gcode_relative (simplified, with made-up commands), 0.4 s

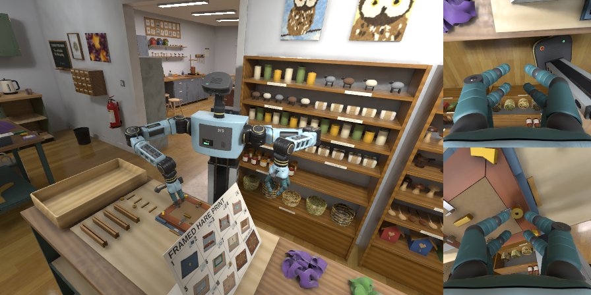R 387 -106 73, -15 13 -98, -67 -75 0, 23, tips 18 -20 131, 19 19 131, -19 19 131, -19 -18 131. L 320 371 212, 0 0 -100, -32 -95 0, 21, tips 18 19 131, 19 -19 131, -19 -19 131, -19 19 131. Base. Camera 1159 336 787, -87 -25 -42, -29 96 4

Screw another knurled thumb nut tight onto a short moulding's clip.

T1 G91 G1 X-0.6 Y-14.9 Z-0.5 A0.0 B0.0 C50.0 S22.7
T2 G91 G1 X0.0 Y0.0 Z0.0 A0.0 B0.0 C0.0 S21.2
